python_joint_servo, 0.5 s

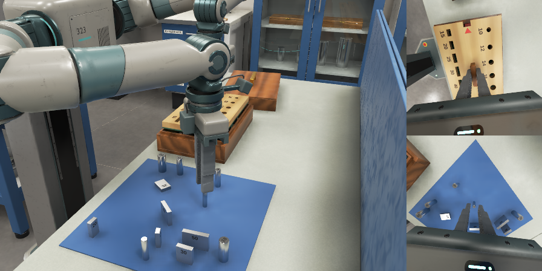R joints 99 53 -97 107 -85 88 16, 581 -309 64, 0 0 -100, 62 -78 0, 22. L joints 107 21 -98 118 -77 82 4, 475 26 99, 0 0 -100, 100 -2 0, 14. Torso joints 637. Base. Camera 788 -891 484, -30 84 -45, 94 34 0
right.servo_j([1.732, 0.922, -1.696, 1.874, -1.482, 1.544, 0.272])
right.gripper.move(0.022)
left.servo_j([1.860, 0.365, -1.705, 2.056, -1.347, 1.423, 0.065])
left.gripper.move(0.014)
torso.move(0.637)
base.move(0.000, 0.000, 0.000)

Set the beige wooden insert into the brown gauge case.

right.servo_j([1.732, 0.923, -1.696, 1.875, -1.482, 1.544, 0.272])
left.servo_j([1.843, 0.364, -1.717, 2.061, -1.371, 1.413, 0.071])
left.gripper.move(0.000)
